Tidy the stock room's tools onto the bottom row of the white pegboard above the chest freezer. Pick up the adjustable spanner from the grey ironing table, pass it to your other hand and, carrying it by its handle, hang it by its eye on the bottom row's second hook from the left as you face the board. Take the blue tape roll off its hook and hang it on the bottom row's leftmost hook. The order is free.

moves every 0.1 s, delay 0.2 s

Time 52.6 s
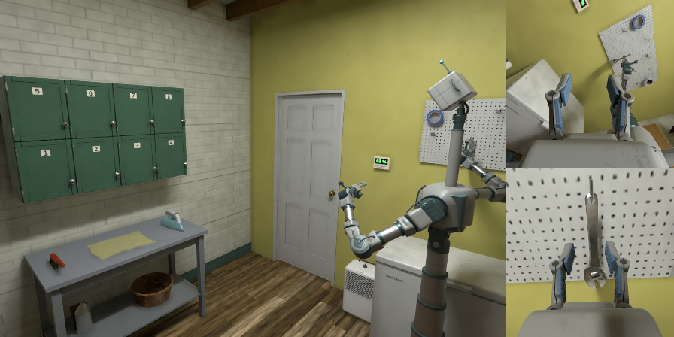C511 R878560769566479572574503433048e867613666 L665611685568500574537413467056e629658580

R473467531509501505500
R474466529509501504500e480488556
R474464528509501504500e474493559
R474464528509501504500
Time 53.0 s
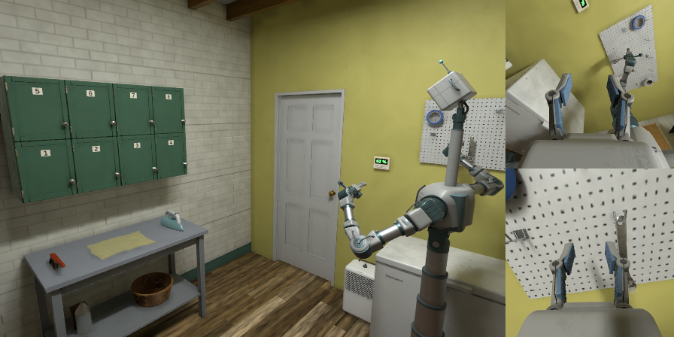C511 R863545782569475568572518433048e860606694 L664611686568500574536413467056e629658580

R473465528509501504497
R472466528509500503500
R473468528509500503500
R477472524508501503500e439503550
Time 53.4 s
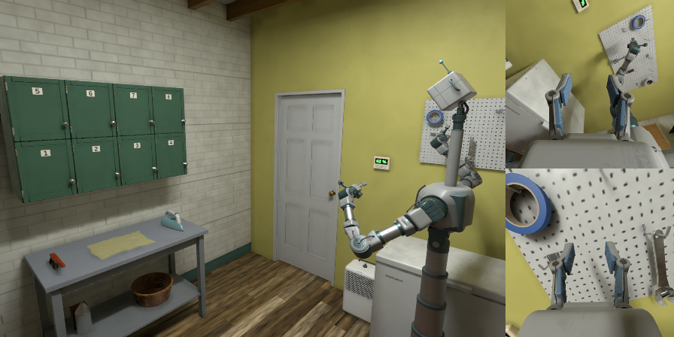C511 R853532793572473564570530435047e847605714 L665611685568500574537413467056e629658580

R481476519507501502500e450495534
R487481511505501501500e467492519
R493487504503501500500
hold
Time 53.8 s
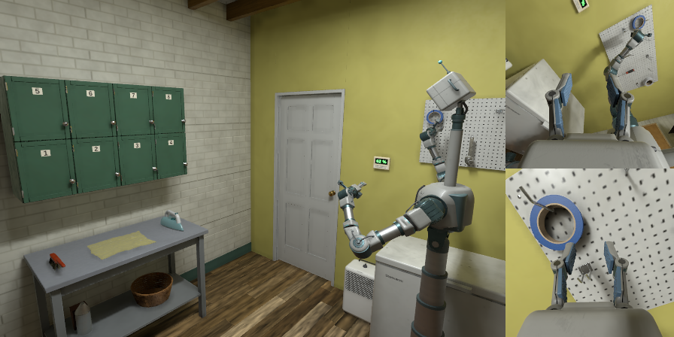C511 R843521805574470561567541438045e823605735 L664611686568500574536413467056e629658580

R500497498501500500500
hold
R500498498
hold
